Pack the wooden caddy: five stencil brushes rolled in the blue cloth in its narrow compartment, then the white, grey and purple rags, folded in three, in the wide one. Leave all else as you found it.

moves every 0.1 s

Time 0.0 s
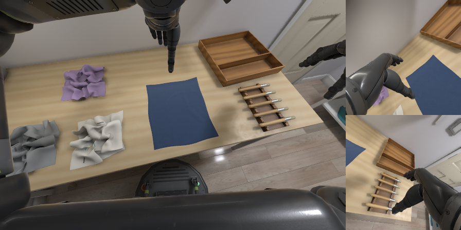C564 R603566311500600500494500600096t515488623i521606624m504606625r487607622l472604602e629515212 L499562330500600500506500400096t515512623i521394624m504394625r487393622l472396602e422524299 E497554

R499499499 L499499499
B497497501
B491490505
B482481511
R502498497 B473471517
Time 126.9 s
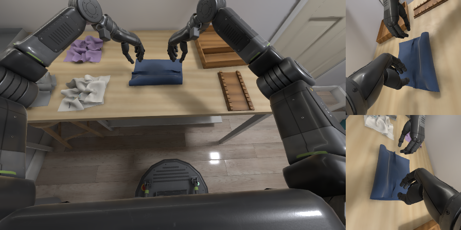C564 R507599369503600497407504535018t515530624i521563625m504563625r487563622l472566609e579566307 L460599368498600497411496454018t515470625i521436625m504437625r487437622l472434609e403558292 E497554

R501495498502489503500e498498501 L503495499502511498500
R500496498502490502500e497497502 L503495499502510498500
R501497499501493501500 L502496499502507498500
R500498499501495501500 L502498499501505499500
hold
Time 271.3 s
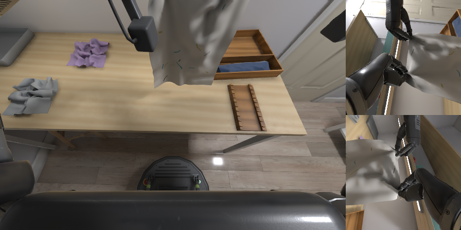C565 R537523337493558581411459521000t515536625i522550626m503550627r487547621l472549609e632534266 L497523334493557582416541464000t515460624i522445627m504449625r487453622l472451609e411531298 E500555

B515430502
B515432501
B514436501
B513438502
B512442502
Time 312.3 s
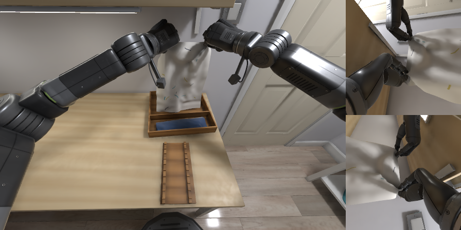C546 R535538383489537592412453509000t515536625i522550626m503550627r487547621l472549609e615550284 L496539379490537592416547472000t515460624i522446627m504450625r487453622l472451609e412555295 E497536

hold
hold
hold
hold
hold
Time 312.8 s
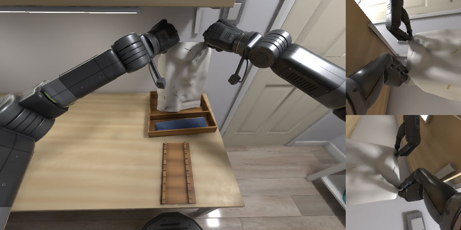C546 R535539383489537592412453509000t515536625i522550626m503550627r487547621l472549609e615550284 L496539379490537592416547472000t515460624i522446627m504450625r487453622l472451609e412555295 E497536

hold
hold
hold
hold
hold
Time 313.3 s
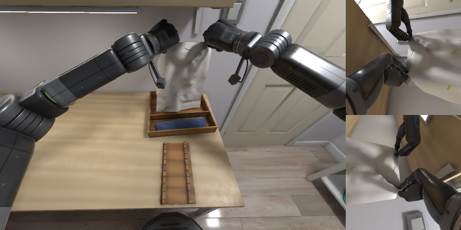C546 R535539383489537592412453509000t515536625i522550626m503550627r487547621l472549609e615550284 L496539379490538592416547472000t515460624i522446627m504450625r487453622l472451609e412555295 E497536

hold
hold
hold
hold
hold
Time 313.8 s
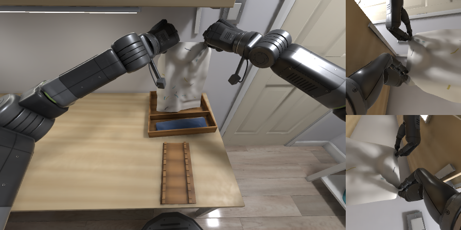C546 R535539383489537592412453509000t515536625i522550626m503550627r487547621l472549609e615550284 L496539379490538592416547472000t515460624i522446627m504450625r487453622l472451609e412555295 E497536

hold
hold
hold
hold
hold
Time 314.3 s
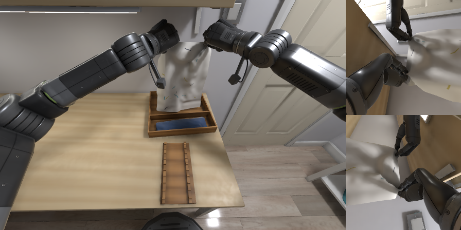C546 R535539383489537592412453509000t515536625i522550626m503550627r487547621l472549609e615550284 L496539379490538592416547472000t515460624i522446627m504450625r487453622l472451609e412555295 E497536

hold
hold
hold
hold
hold
hold
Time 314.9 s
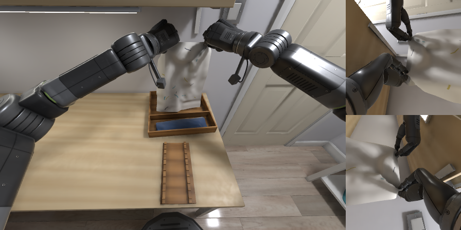C546 R535539383489537592412453509000t515536625i522550626m503550627r487547621l472549609e615550284 L496539379490538592416547472000t515460624i522446627m504450625r487453622l472451609e412555295 E497536

hold
hold
hold
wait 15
R500502503499501499500 L498502503499500500500
R499506506497501499500 L498506506497500500500
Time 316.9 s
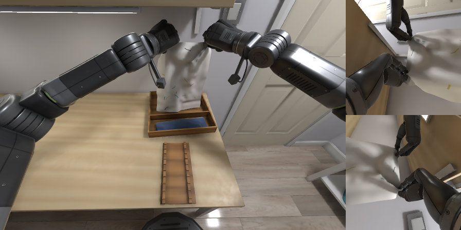C546 R535539384490538592412454509000t515536625i522551626m503550627r487547621l472549609e615550284 L495539379491538592416547472000t515460624i522445627m504450625r487453622l472451609e413555295 E497536

R498509509496500500500 L498510509496500500500
R498509510497500500500 L498510510497500500500
R499509510497500500500e495495504 L498510510497500500500
R499509509497500499500 L497510510497499500500
R499509509496500499500 L497510509496500500500
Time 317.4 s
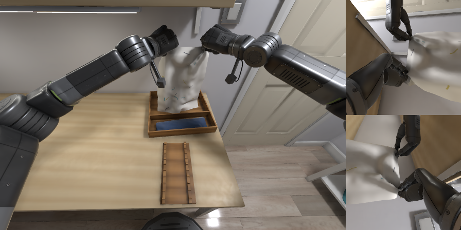C546 R535545389490543589412455512000t515536625i522551626m503550627r487547621l472549609e612548286 L495545385490543590416545469000t515460624i522445627m504450625r487453622l472451609e414556295 E497536

R498510509496500499500 L497510510496500499500
R498510510496500500500 L497509510496500499500
R498510510497501500500 L498510510497500500500
R499510510497501500500 L498510510497500500500
R498509509497500499500 L498510510496500500500
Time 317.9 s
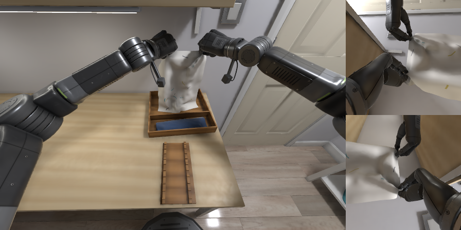C546 R534550394490549587411456515000t515536625i522551626m503550627r487547621l472549609e609548289 L494550390491549587417544467000t515460624i522445627m504450625r487453622l472451609e416556296 E497536

R499509509496500499500 L497510510496500499500
R498509509496500499500 L497509509497500500500
R498510510496500500500 L497510509497500500500
R498510510497500500500 L498510510496500500500
R499510510497500499500 L498510510496499499500
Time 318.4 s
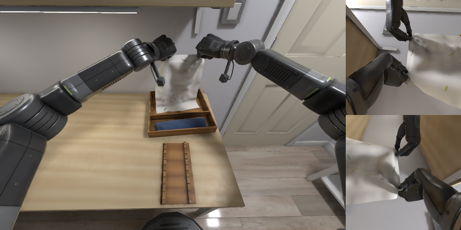C546 R534555399490554584411458517000t515536625i522550626m503550627r487547621l472549609e604550293 L494556395491554584417542464000t515460624i522446627m504450625r487453622l472451609e419556297 E497536

R499509509497501499500 L498509510497499499500
R499510509496501499500 L497510510497500500500
R498509510497500500500 L497510510496500500500
R498509510497500500500 L497510510496500500500
R499509509497500500500 L498509510497500500500e508496503
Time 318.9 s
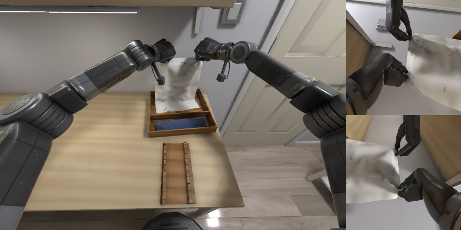C546 R533560404491558581411459519000t515536625i522550626m503550627r487547621l472549609e599553296 L493560399491559580417541461000t515460624i522446627m504450625r487453622l472451609e422556298 E497536

R499509508497500499500e488502507 L497509509497500500500e507496502
R499508507497500499500 L498507507497500499500e507497502
L498503504
R499501500
L498499499
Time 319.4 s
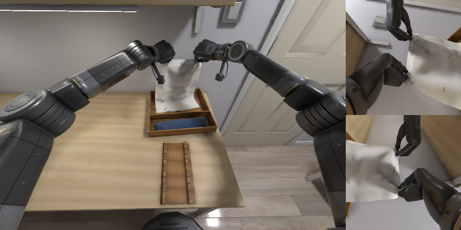C547 R533564407491562578410461521000t515536625i522550626m503550627r487547621l472549609e596553298 L493563402492562578417540460000t515460624i522446627m504450625r487453622l472451609e424554298 E497536

hold
hold
hold
hold
hold
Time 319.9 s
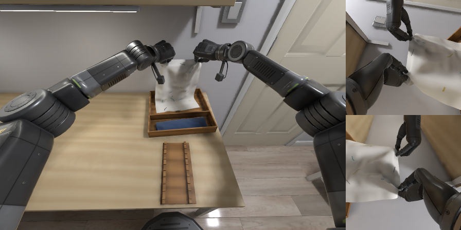C547 R533564407491562578410461521000t515536625i522550626m503550627r487547621l472549609e596553298 L493563402492562578417540460000t515460624i522446627m504450625r487453622l472451609e424554298 E497536

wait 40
R500503499499500500500 L499502495499500500500
R500508498 L500506492498500500500
R499512498498501500500 L500508489497500500500
R499512498 L500509489
R499513497498500500500 L500508488498500500500
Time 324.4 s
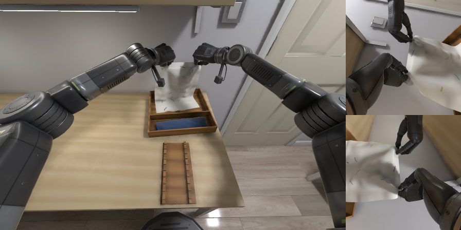C547 R533568407492563577411461522000t515536625i522550626m503550627r487547621l472549609e596555298 L493566399492564577417539459000t515460624i522446627m504450625r487453622l472451609e422556298 E497536

R499513495498500499500 L500509489497499500500
R500511493498500499500 L500507489
R501509491498500500500 L501508489498500500500
R502509489498500500500 L500508489498500500500
R501509489498500500500 L501508489497500500500
